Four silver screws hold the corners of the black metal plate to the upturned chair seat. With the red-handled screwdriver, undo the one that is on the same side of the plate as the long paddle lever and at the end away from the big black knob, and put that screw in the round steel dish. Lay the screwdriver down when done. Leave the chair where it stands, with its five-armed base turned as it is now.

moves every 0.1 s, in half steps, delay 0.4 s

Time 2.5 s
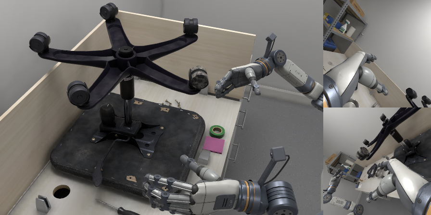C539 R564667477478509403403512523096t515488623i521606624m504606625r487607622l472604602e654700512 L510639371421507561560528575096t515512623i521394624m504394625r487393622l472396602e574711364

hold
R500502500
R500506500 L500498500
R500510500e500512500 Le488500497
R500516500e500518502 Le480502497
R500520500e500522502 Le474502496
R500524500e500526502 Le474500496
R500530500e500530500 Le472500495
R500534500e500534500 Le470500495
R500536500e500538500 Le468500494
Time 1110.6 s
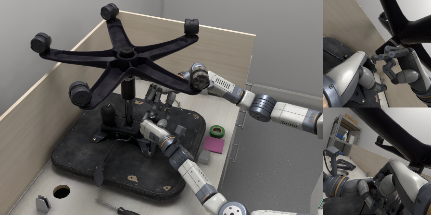C539 R500697482456570443432433470000t521544580i517550625m506544574r490540566l478539560e595702501 L500705497505495600599509495020t515500624i518466571m505465570r490461606l474448607e557710391

Li500498500m501498496
Li500498500
Li500498500m501498496
Lt500501500i500498500
Li500498500m500498496
Ri499503500 Lt501500500m499499496
Lt500499500m498499495
L498500500502496500500
L494500501502488500500t499502500i500499500
L489502502500478500500t500502500i500498500
L487502501498474500500t500500499m501497498
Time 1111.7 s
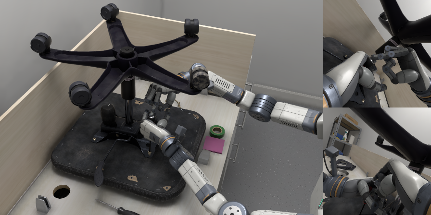C539 R500697482456570443432433470000t521544580i517551625m506544574r490540566l478539560e595702501 L500705497505495600599509495024t515501624i518460572m506463567r490461606l474448607e557710391

L485502501498466500500t500499500i500498500m502497499
L476502496500448500500i500498500m503496500
L472502495500434500500t500501500
L477504494500438498500t500502500
L481504493500450498500t501500500i500499499m499497498
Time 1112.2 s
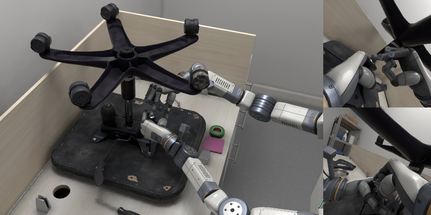C539 R500697482456570443432433470000t521544580i517551625m506544574r490540566l478539560e595702501 L498705497489495599599509511024t515501624i518459572m505464566r490461606l474448607e557707394

L487502495500462500500t500499500m498498497
Ri500502500 L495502497500480500500m497499496
Lt499503500m497499494
Lt500503500m498500493
Ri499503500 Lt500501500
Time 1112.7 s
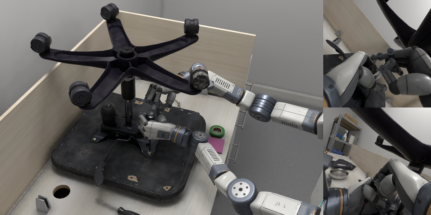C539 R500697482456570443432433470000t521544580i517551625m506544574r490540566l478539560e595702501 L490705495443495582581509558027t515502624i518457573m506462568r490461606l474448607e569705414

Lt500497500i501505499m499503502
Lt500498500m500501505
Ri499504500 Lt500503499i501505498m500499507
Lt500503499i502505498m501499508
Ri499504501 Lt500499500i502505498m501500504
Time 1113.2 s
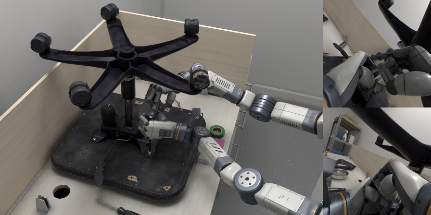C539 R500697482456570443432433470000t521544580i517549625m506544574r490540566l478539560e595702501 L489705495438495579578509562027t515503624i518457572m504464566r490461606l474448607e570704416

Li502505498m501501500
R499502498i499504501 Lt500501500i500502502
Ri499505501 Lt500502500i498500505m500501498
Lt500499500i498498508
Li498497508
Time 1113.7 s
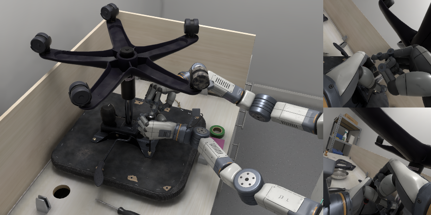C539 R500697482456570443432433470000t521544580i517550625m506544574r490540566l478539560e595702501 L489705494438495579578509562023t515503624i521465570m504464575r490461606l474448607e570704415

Lt500497500i499498503
Li500500498
Ri499504500 Lt500501500i501501496m501500501
L501500502500508500500t500501500i501501496
Ri499503500 L509498506500526500500t500499500e459508447
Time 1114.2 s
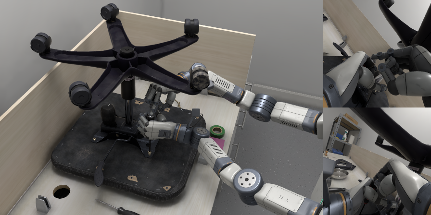C539 R500697482456570443432433470000t521544580i517551625m506544574r490540566l478539560e595702501 L489705494439495579578509562020t515501624i519465579m505465573r490461606l474448607e570704415

L515498506500542500500t500499500
L523498506502560500500
R500504500 L527500507502568500500t500501500
L522502503500554500500i500501500
R500502500 L515502499498536500500t501500500
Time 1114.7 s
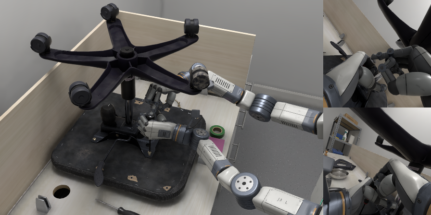C539 R500697482456570443432433470000t521544580i517551625m506544574r490540566l478539560e595702501 L491705496449495586586509551019t515500624i520465574m506466574r490461606l474448607e563706406

L511500498500528502500t500499500i500502500
L511498498500526502500e499510487
Ri499502500 L506502499500520500500i500500501e499504494
Ri499504500 L502504500500510500500t500501500i500499500
Ri499503500 L500502500t500501500i500498500
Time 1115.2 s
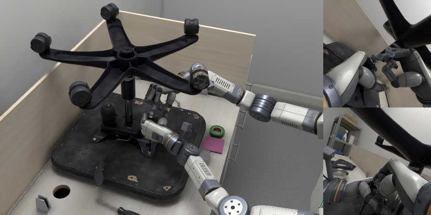C539 R500697482456570443432433470000t521544580i517550625m506544574r490540566l478539560e595702501 L498705497493495600599509507019t515500624i520466574m506466574r490461606l474448607e557708392

Lt500501500
Lt500499500
Lt500499500i500499496m500499495
hold
Lt500501500i500499496m500499495
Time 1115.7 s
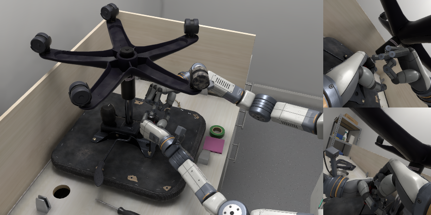C539 R500697482456570443432433470000t521544580i517550625m506544574r490540566l478539560e595702501 L500705497505495600599509495019t515500624i520466574m506465574r490461606l474448607e557709391

Lt500501500i500498497m500498496
Lt500501500m500498497
Lt500499500i500498498m500498497
Lt500499500i500498498m500497497
Li501498498
Ri500502500 Lt500501500i501498498
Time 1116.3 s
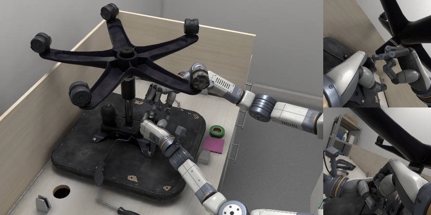C539 R500697482456570443432433470000t521544580i517550625m506544574r490540566l478539560e595702501 L500705497505494600599509495022t515500624i520463568m506463567r490461606l474448607e557709391

Li501498498m499497498
Ri500501500 Lt500501500i500498498
Lt500499500i500498498m499497499
Lt500499500i500498497m500497499
L498498500500496500500t500502500i499498497
L494498501500486500500t500502500m501497499
L492500500500476500500t500499500
L490500500500472500500t500498500
